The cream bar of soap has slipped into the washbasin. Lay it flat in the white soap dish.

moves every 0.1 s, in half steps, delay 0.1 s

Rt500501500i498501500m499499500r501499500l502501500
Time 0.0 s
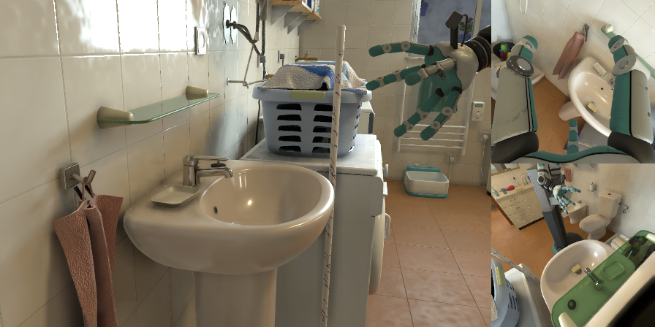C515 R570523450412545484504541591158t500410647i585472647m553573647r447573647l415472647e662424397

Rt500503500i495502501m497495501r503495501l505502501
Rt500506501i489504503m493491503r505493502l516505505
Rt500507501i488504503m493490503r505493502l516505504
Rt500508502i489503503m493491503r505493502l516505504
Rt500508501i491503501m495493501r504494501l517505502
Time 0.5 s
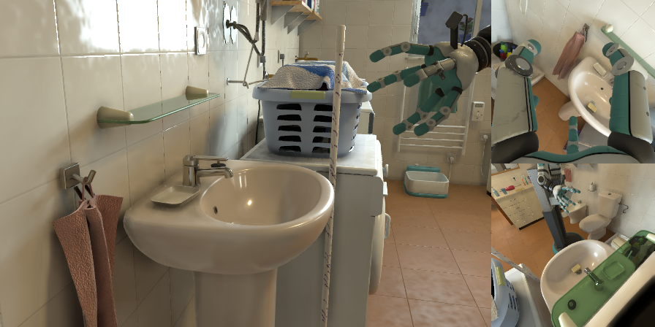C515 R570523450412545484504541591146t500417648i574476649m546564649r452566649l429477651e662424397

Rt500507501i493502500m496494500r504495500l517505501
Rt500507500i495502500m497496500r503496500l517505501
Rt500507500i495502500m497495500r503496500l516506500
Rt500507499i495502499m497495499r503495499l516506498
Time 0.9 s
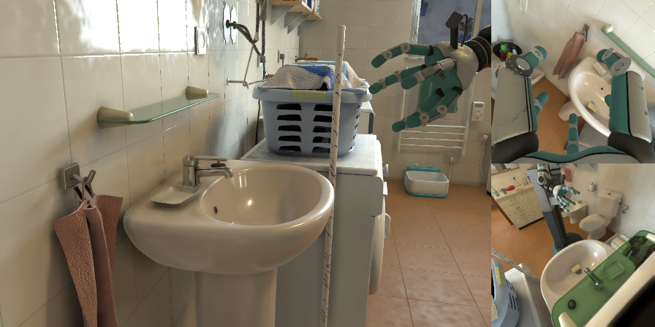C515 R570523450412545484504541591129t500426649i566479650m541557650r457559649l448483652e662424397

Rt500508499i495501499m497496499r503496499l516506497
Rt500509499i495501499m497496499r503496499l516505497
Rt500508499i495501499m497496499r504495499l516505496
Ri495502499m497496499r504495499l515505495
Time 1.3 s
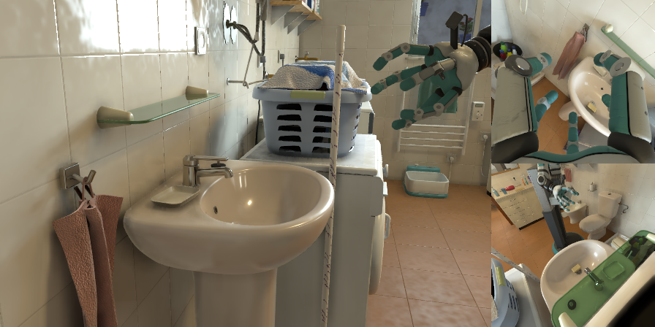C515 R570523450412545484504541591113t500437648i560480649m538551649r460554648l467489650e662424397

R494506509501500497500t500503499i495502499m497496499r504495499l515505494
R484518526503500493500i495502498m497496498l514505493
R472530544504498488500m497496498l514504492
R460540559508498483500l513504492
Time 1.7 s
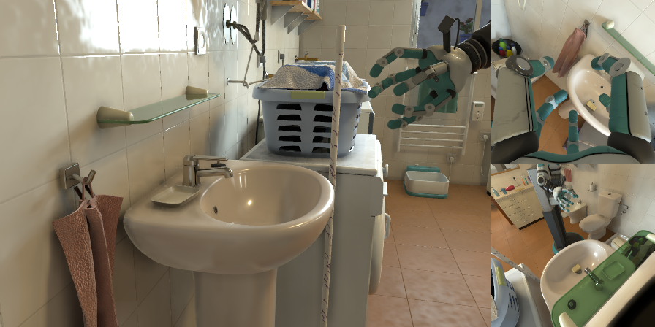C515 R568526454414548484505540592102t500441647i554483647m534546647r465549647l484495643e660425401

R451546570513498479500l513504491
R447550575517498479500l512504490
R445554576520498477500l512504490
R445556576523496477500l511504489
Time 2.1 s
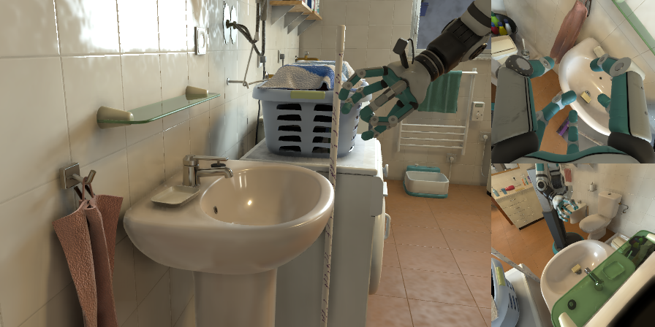C515 R557537470423562488508529595100t500441647i552483647m532544646r465549647l499500632e650427415

R446556573523498480500l510503489
R445558572524498481500l510503488
R445560569524496481500l509503488
R447564568522496483500l508503487
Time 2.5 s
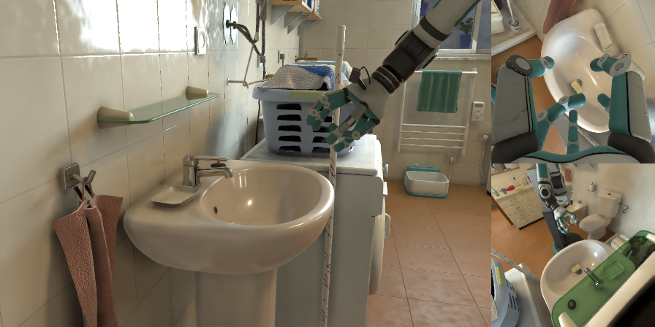C515 R545551486434575497508512599100t500441647i552483647m532544646r465549647l511504619e637434429

R447566565520496486500l507502487
R449570564518496488500l506502488
R451574560517496489500l504501490
R452576557516496492500l502501492
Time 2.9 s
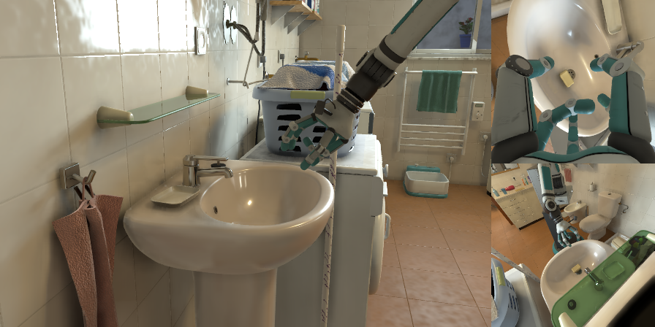C515 R534566501442581505505497600100t500441647i552483647m532544646r465549647l520506604e623445440

R454580550514494493500l500500494
R457584546513494491500l499500494
R460588541512494492500l499500495
R465590534509494496500
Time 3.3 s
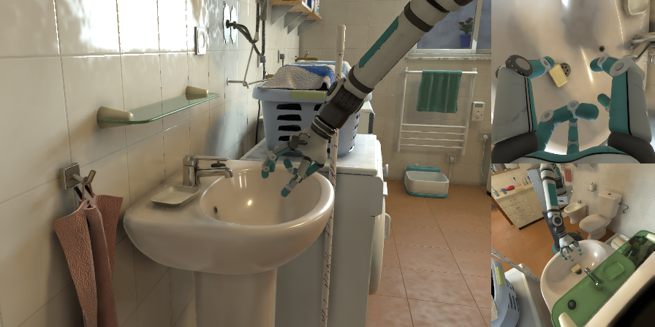C515 R524585512448585510500487599100t500441647i552483647m532544646r465549647l520507596e611462450

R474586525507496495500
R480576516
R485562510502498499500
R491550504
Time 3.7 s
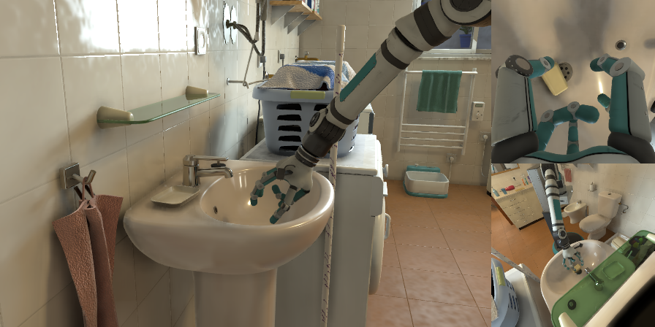C515 R518604517450586512496484599100t500441647i552483647m532544646r465549647l520507594e603480456

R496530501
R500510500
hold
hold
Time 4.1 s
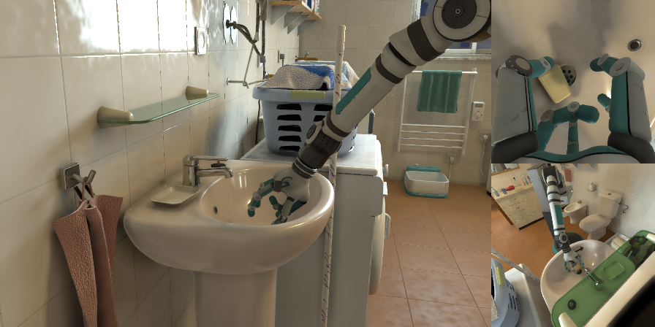C515 R517609518450586512496484599100t500441647i552483647m532544646r465549647l520507594e602486457

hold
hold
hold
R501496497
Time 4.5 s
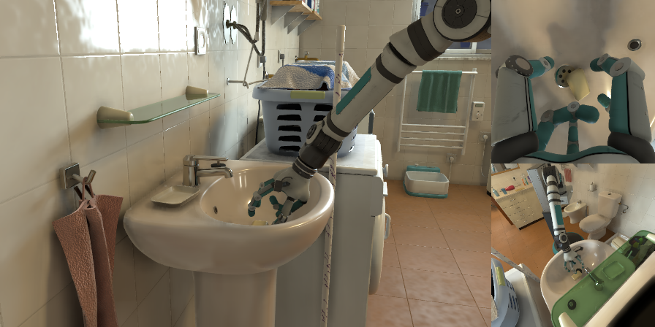C515 R517609518450586512496484599100t500441647i552483647m532544646r465549647l520507594e602486457

hold
hold
R501498502
R492496510501500502500
R482494520501500504500
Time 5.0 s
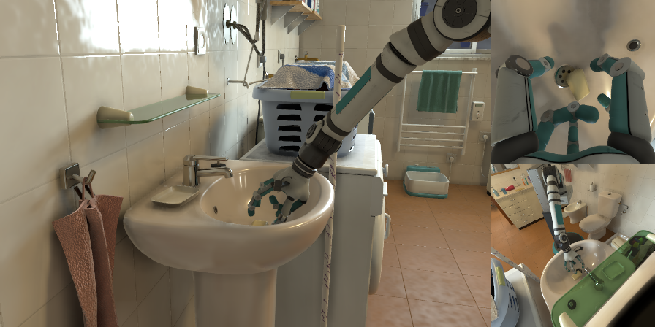C515 R517609518450586512496484599100t500441647i552483647m532544646r465549647l520507594e602486457

R474494530501498509500
R469498536503496515500
R474510530503496515500
R483524521503498512500
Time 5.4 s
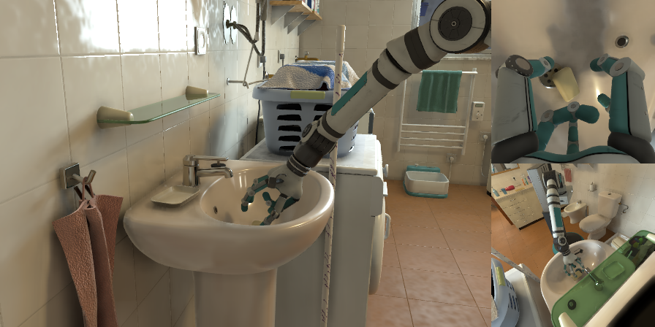C515 R511609524444582512495483598100t500441647i552483647m532544646r465549647l520507594e601493460

R489530512
R493528505
R498522501
R500516500
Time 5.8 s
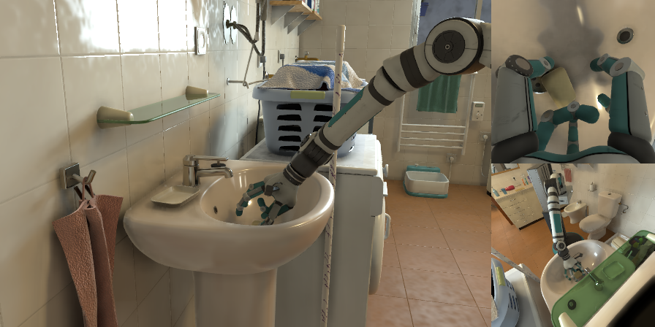C515 R508615527440579512495481598100t500441647i552483647m532544646r465549647l520507594e601502461

R502508499
hold
hold
R502498499
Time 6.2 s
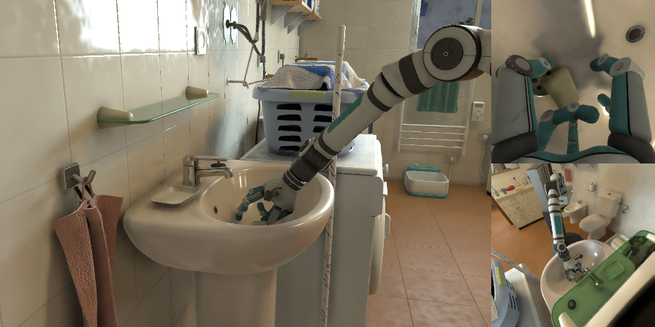C515 R508617527440579512495481598100t500441647i552483647m532544646r465549647l520507594e601504462

Rt500512500r506491499
Rr507490501
hold
Rr506492501
Rr507491500
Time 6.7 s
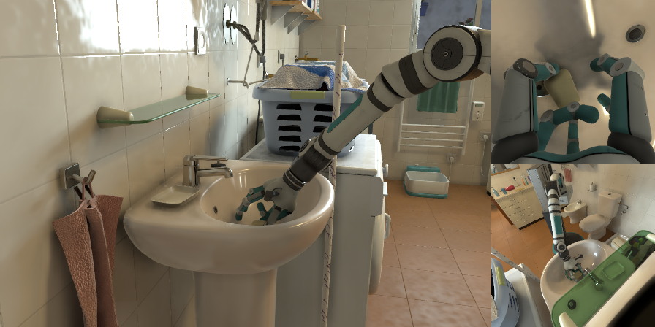C515 R508617527440579512495481598085t500452647i552483647m532544646r471540648l520507594e601504462

Rt500502500r507491499
Rt500503499r506491499
Rt500506499
Rt500508498
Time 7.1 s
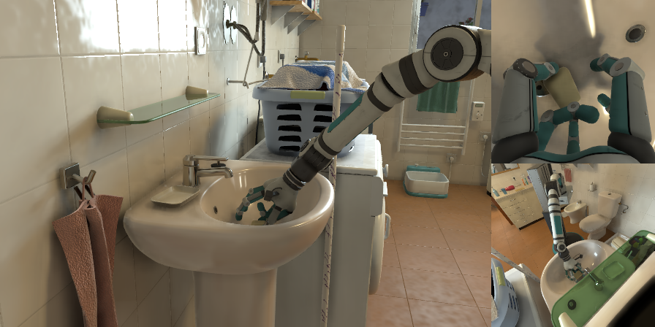C515 R508617527440579512495481598083t500450647i552483647m532544646r475537648l520507594e601504462

Rt500510498
Rt500512498
hold
hold
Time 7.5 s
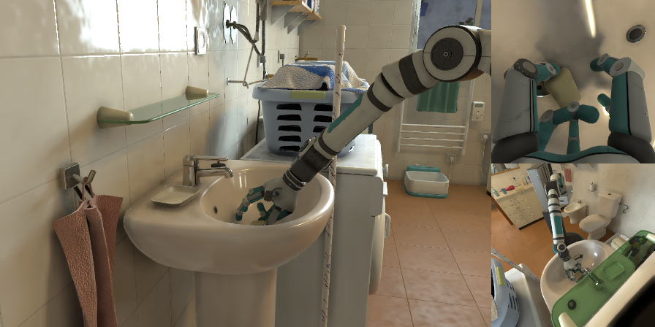C515 R508617527440579512495481598082t500453647i552483647m532544646r475539649l520507594e601504462

R507482493
R513464487499500498500
R514444474498504494500
R510434457499508491500
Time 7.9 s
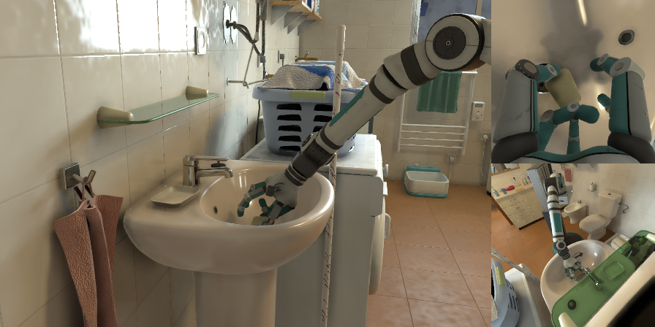C515 R509613526441580512496482598082t500454647i552483647m532544646r474540649l520507594e601499461

R501426441500510490500
R492426431502512492500
R483428425503512493500
R474430423502510496500
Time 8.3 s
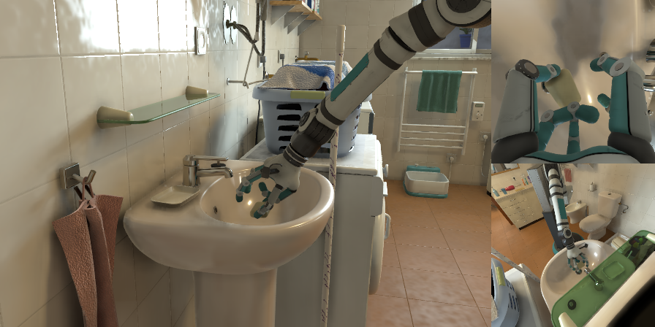C515 R509597513447583518503481598082t500454647i552483647m532544646r474540649l520507594e600480453

R467434426502508499500
R459438429501506502500
R448442434498506504500
R436446442499506506500
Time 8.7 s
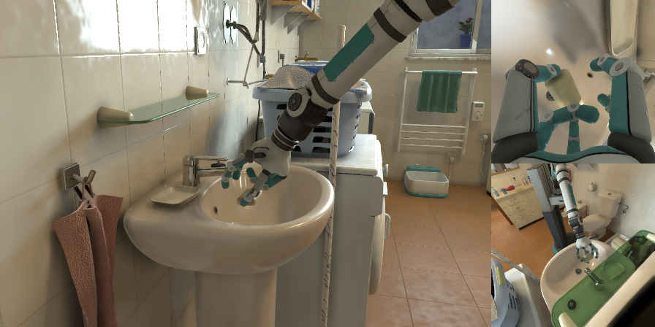C515 R500584497448583522508480598082t500454647i552483647m532544646r474540649l520507594e599468441

R426452456499504506500
R423462468497504507500
R428474484498506508500
R436482495500506507500
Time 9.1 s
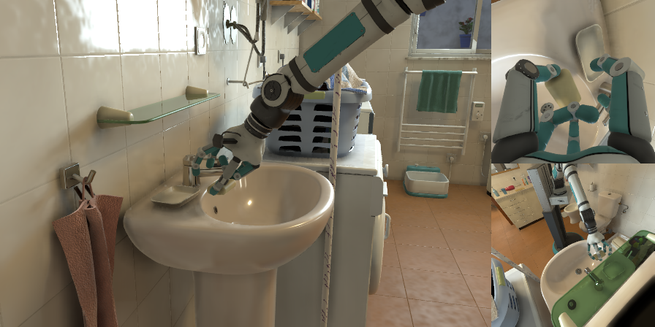C515 R484575488446581523513481597082t500454647i552483647m532544646r474540649l520507594e595468434

R449488503502504506500
R463492506502504506500
R482494505
hold
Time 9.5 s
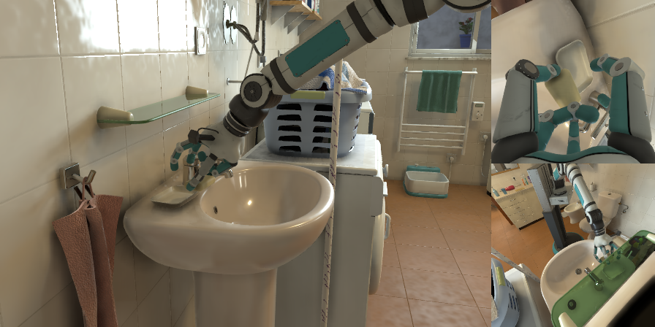C515 R473573489443578525517481597082t500454647i552483647m532544646r474540649l520507594e590475433

hold
hold
R502498499
hold
R492498503
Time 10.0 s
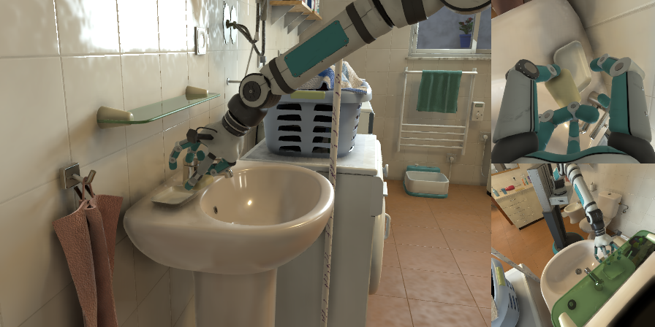C515 R473573489443578525517481597082t500454647i552483647m532544646r474540649l520507594e590476433

R475496510501498502500
R460500515
R452504518500498500500
R456510518
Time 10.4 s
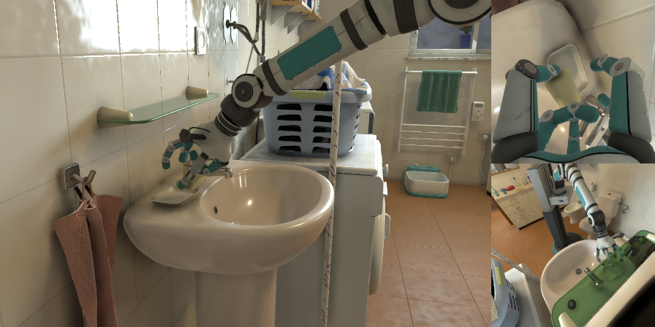C515 R467573491443578525516481597082t500454647i552483647m532544646r474540649l520507594e587482434

R467520513
R480526506
R491526504
R498522501
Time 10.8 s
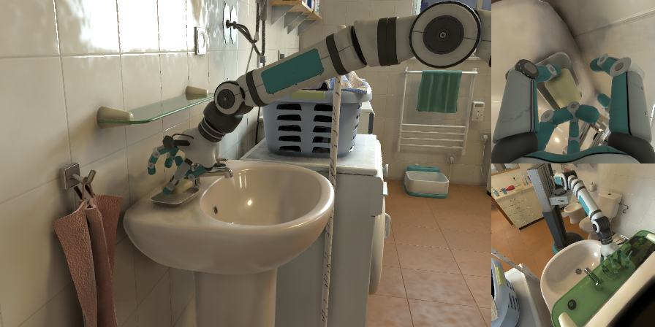C515 R459578494443578524515481597082t500454647i552483647m532544646r474540649l520507594e583498436

R501518502
R503510501
hold
hold
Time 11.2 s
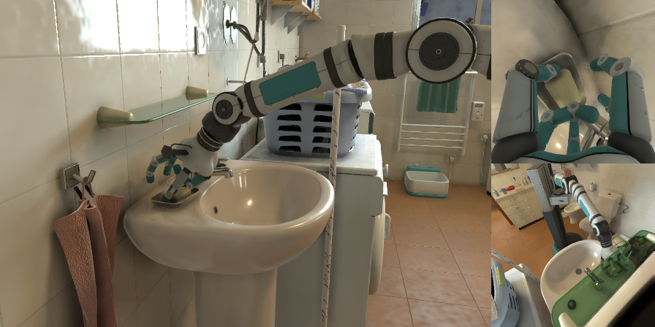C515 R459583495443578525515481597082t500455647i552483647m532544646r474540649l520507594e582503436

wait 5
Rt500493500r498503500
Rt500489499r497505500
Rt500486499r496506500
Rt500495500r497503500
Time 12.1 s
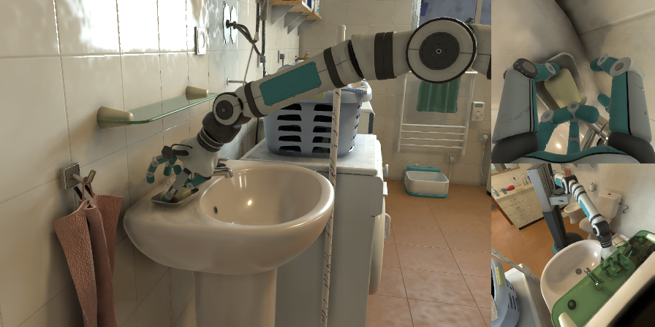C515 R459582495443578525516481597087t500450646i552483647m532544646r473542649l520507594e582503436

Rt500503501r499500499
Rt500508501r498499499
Rr498497499
Rr499497499
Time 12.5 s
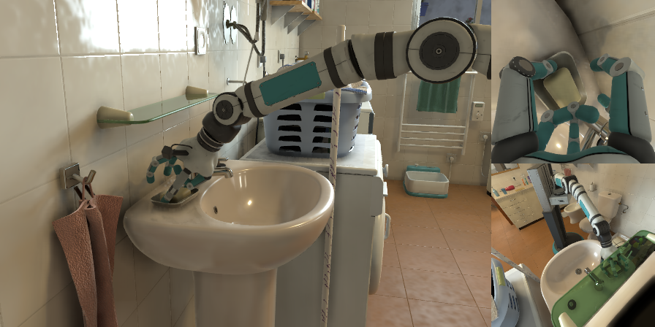C515 R459583495443578525515481597089t500448647i552483647m532544646r472542648l520507594e582503436

Rr500499500
Rr501501500
Rr503502501
Rr504502502
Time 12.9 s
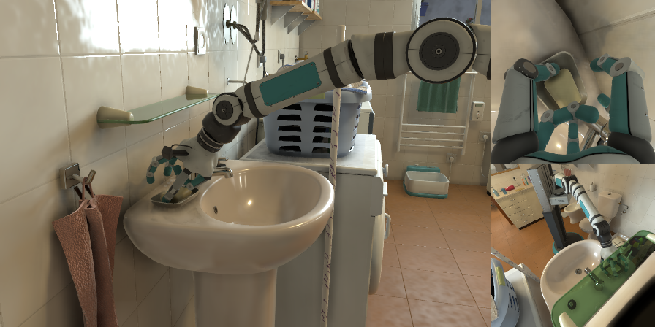C515 R459583495443578525515481597085t500452647i552483647m532544646r471541648l520507594e582503436

Rr504502502
Rr500500501
R504492499i492502500m495494500r498495497l490496520
R509470496t500497500i496501500m497497500r495498497l453484548
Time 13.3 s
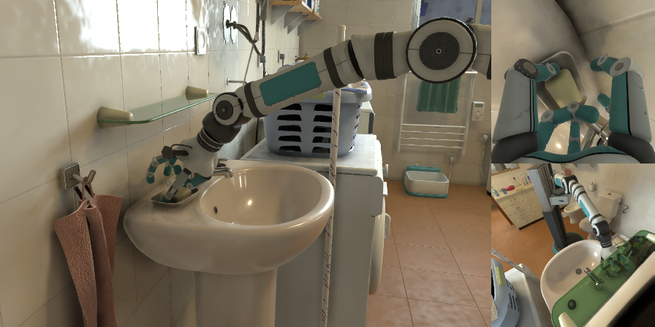C515 R459583495443578525516481597085t500453647i552483647m532544646r475543650l520507594e582503436

R517446493t500493500i501500500m500501500r494502497l432478550
R535432488t500489500i507498500m504506500r493507498l437479533
R554432480r495506499l457486511
R568440475t500495500r497504500
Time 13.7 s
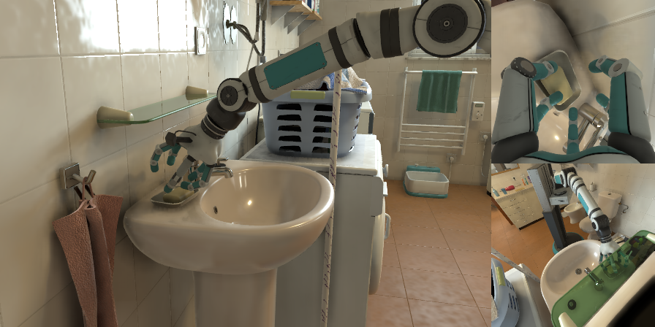C515 R462573493442578525515481597091t500446647i551483647m531543646r469543647l465489645e585489435

R573450472t500499500
R570462474
R564468476
R553476478
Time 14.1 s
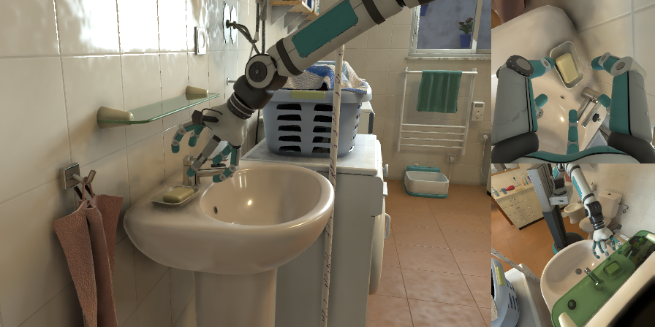C515 R477562488442578525516481597100t500442647i555482647m534547646r466547646l445482646e594466432

R542480483
R525490490
hold
R502498499
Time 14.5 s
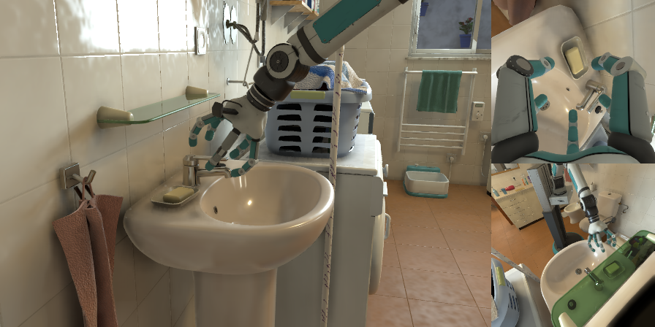C515 R486559484442578525516481597100t500442647i555482647m534547646r465547647l445482646e600457429

hold
hold
hold
hold
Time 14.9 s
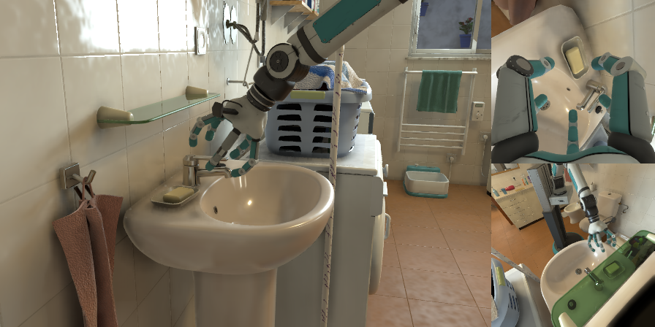C515 R486559484443578525515481597100t500442647i555482647m534547646r465547647l445482646e600457429

hold
hold
hold
hold
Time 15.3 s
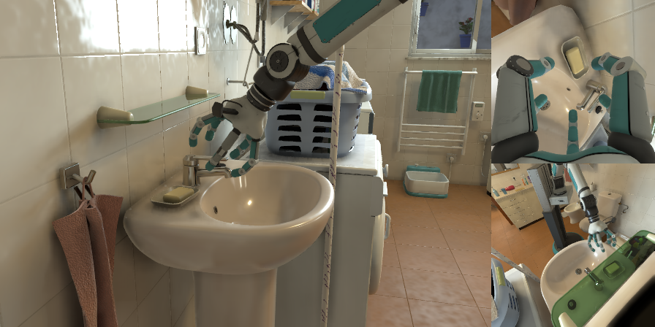C515 R486559484443578525515481597100t500442647i555482647m534547646r465547647l445482646e600457429

hold
hold
hold
hold
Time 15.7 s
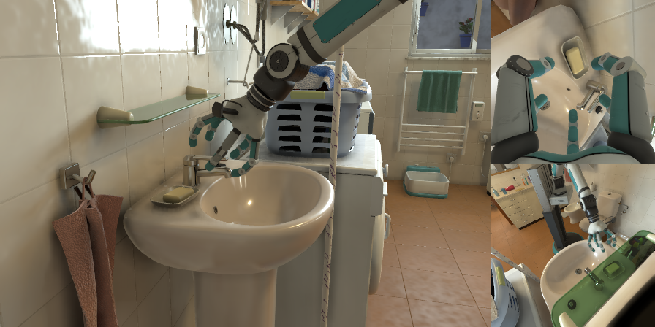C515 R486559484443578525515481597100t500442647i555482647m534547646r465547647l445482646e600457429

done
